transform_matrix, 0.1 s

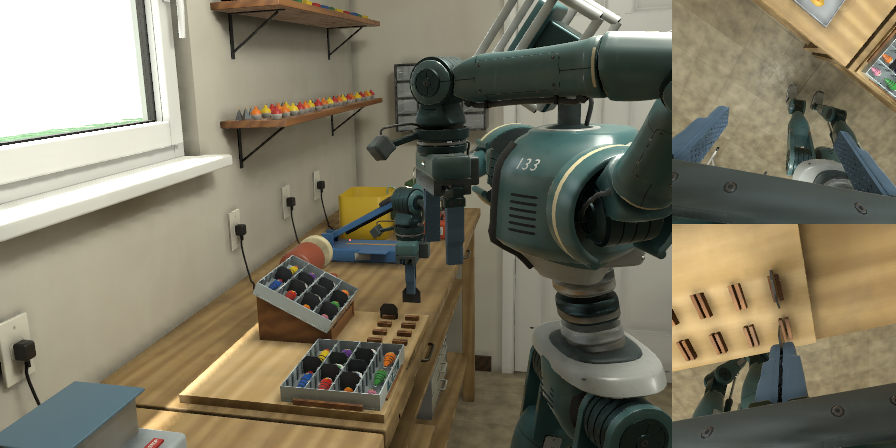R 236 -383 98, -1 0 -100, -36 -93 0, 1. L 314 274 376, 0 0 -100, 0 -100 0, 110. Base. Camera 517 1134 603, -7 -97 -22, -100 8 -5
right matrix: 0.933 -0.360 -0.008 0.236 -0.360 -0.933 0.004 -0.383 -0.009 -0.001 -1.000 0.098; gripper: 0.001
left matrix: 1.000 0.000 0.000 0.314 0.000 -1.000 0.000 0.274 0.000 0.000 -1.000 0.376; gripper: 0.110
base: 0.000 0.000 0.000

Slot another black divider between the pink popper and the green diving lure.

right matrix: 0.933 -0.359 -0.009 0.248 -0.359 -0.933 0.003 -0.353 -0.010 0.000 -1.000 0.114; gripper: 0.000
left matrix: 1.000 0.000 0.000 0.314 0.000 -1.000 0.000 0.274 0.000 0.000 -1.000 0.375
